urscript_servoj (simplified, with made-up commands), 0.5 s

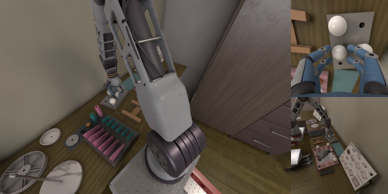R joints 11 33 112 0 35 -33, 815 -97 74, 0 0 -100, 93 37 0, 40, tips 19 -28 147, 18 28 147, -18 27 146, -18 -27 147. Torso joints 318. Base. Camera 296 132 571, 49 -50 -72, -71 -70 0
servoj([0.1908, 0.5825, 1.9508, 0.0050, 0.6083, -0.5782])
rq_move(175)
set_thumb([0.019, -0.028, 0.147])
set_index([0.018, 0.028, 0.147])
set_middle([-0.018, 0.027, 0.146])
set_ring([-0.018, -0.027, 0.147])
set_torso([0.318])
set_base([0.000, 0.000, 0.0000])

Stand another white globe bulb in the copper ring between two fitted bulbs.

servoj([0.1880, 0.6072, 1.9514, -0.0053, 0.5860, -0.5673])
rq_move(180)
set_thumb([0.019, -0.026, 0.147])
set_index([0.018, 0.026, 0.147])
set_middle([-0.018, 0.026, 0.146])
set_ring([-0.018, -0.025, 0.147])
set_base([0.000, 0.000, 0.0002])
